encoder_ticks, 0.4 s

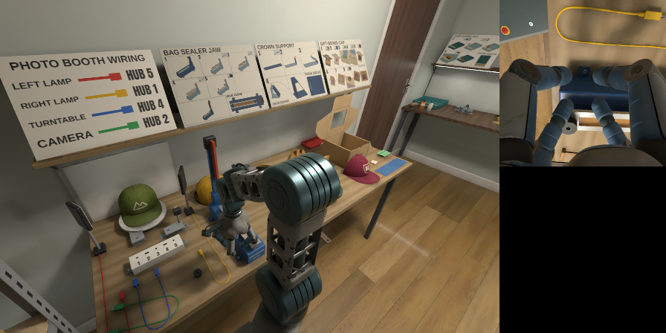R joints 81 -62 -5 136 1 48 38, 331 -252 113, 3 -2 -100, 54 -84 3, 42, tips 0 -31 158, 30 0 157, 0 30 158, -31 0 157. Torso joints 538. Base. Head -52 33. Camera -6 93 750, 51 -66 -55, -79 -61 0
2968,1347,1988,3595,2054,2589,2480,42,0,-31,158,30,0,157,0,30,158,-31,0,157,538,0,0,2048,1454,2426

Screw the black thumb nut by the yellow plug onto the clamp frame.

2947,1279,2029,3597,2051,2541,1989,42,0,-31,158,30,0,157,0,31,158,-31,0,157,538,0,0,2048,1454,2428
